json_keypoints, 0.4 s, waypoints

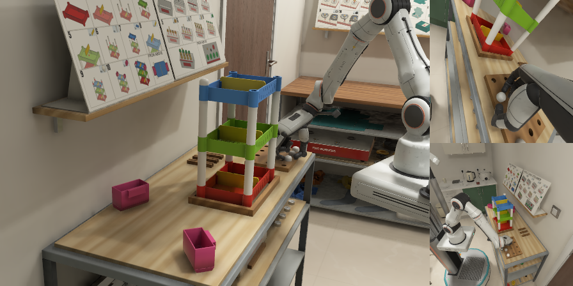R 539 14 26, 2 4 -100, 38 92 4, 22, tips 24 36 154, 24 97 157, 9 62 106, -14 57 94, -30 55 84. Base. Camera -497 1471 667, 66 -68 -31, -71 -71 3
{"arm": {"points": [536.5, 9.6, 145.7, 530.6, -5.2, 24.9, 546.6, 33.5, 26.7], "thumb": [23.9, 36.2, 154.1], "index": [24.2, 96.7, 156.6], "middle": [9.2, 62.1, 105.8], "ring": [-14.1, 57.1, 94.1], "little": [-30.1, 55.0, 84.5]}, "base": [0.0, 0.0, 0.000]}

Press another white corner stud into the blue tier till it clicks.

{"arm": {"points": [536.4, 9.4, 144.8, 532.2, -1.8, 24.2, 545.2, 29.7, 25.6], "thumb": [24.0, 41.4, 154.9], "index": [23.7, 91.7, 156.6], "middle": [9.2, 62.1, 105.9], "ring": [-14.2, 57.2, 94.2], "little": [-29.7, 54.9, 84.4]}, "base": [0.0, -0.2, 0.000]}
